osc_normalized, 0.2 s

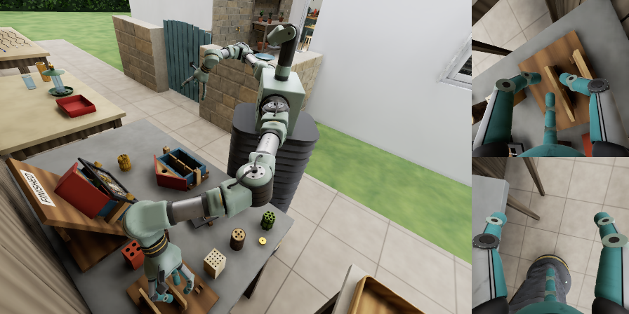R 492 -316 198, 46 -10 -88, -73 -60 -31, 142, tips 0 -82 147, 71 41 147, -71 41 147. L 282 754 86, -36 25 -90, 57 82 0, 35, tips 0 26 146, 22 -13 146, -22 -13 146. Base. Camera 179 963 738, -1 -78 -63, -99 -8 11

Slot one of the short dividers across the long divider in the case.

[0.000, 0.000, 0.000, 0.000, 0.000, 0.000, -1.00, 0.000, 0.000, 0.000, 0.000, 0.000, 0.000, 0.000, 0.000, 0.000, -0.040, 0.026, -0.090, 0.000, 0.000, 0.000, 0.61, 0.000, -0.009, 0.000, -0.015, 0.008, 0.000, 0.014, 0.009, 0.000, 0.000, 0.000, 0.000]
